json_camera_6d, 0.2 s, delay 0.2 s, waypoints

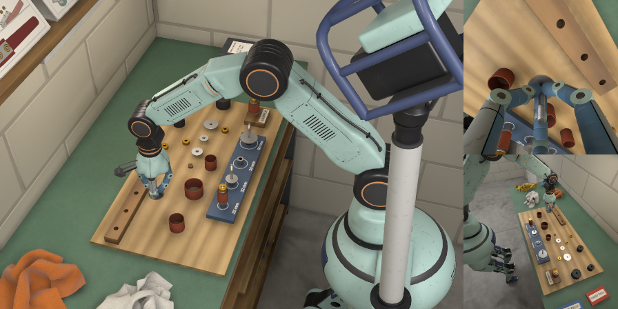R -206 97 1589, 0 72 69, -1 -69 72, 3, tips 0 -8 146, 9 5 146, -9 5 146. Base. Camera 1268, 0 -72 -69
{"arm": {"position": [-0.206, 0.097, 1.589], "rotation": [-1.000, 0.013, -0.009, -0.015, -0.692, 0.722], "gripper": 0.003, "thumb": [0.000, -0.008, 0.146], "index": [0.009, 0.005, 0.146], "middle": [-0.009, 0.005, 0.146]}, "base": [0.000, 0.000, 0.000]}

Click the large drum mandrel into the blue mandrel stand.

{"arm": {"position": [-0.123, 0.049, 1.629], "rotation": [-1.000, 0.018, -0.004, -0.015, -0.687, 0.726], "gripper": 0.000, "thumb": [0.000, -0.003, 0.143], "index": [0.002, 0.001, 0.142], "middle": [-0.002, 0.001, 0.142]}, "base": [0.000, 0.000, 0.000]}
